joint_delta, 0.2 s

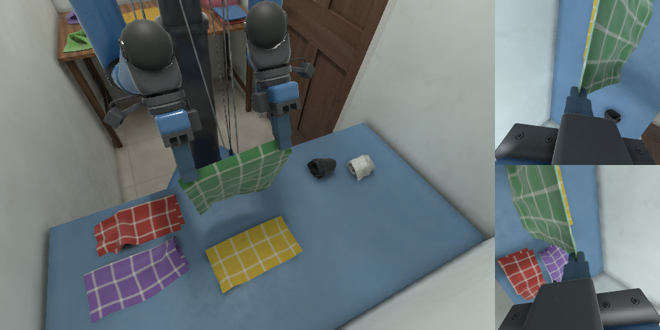R joints -19 4 127 -7 -100 -80, 514 -102 1062, 52 4 -85, 85 7 53, 2. L joints -23 2 129 -15 -102 -69, 495 104 1061, 52 5 -85, -85 -7 -52, 2. Torso joints 770. Base. Camera 800 -94 1444, -57 22 -79, 33 94 2

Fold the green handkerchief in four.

R500500500500500499499 L500499500500501499498 B500500500
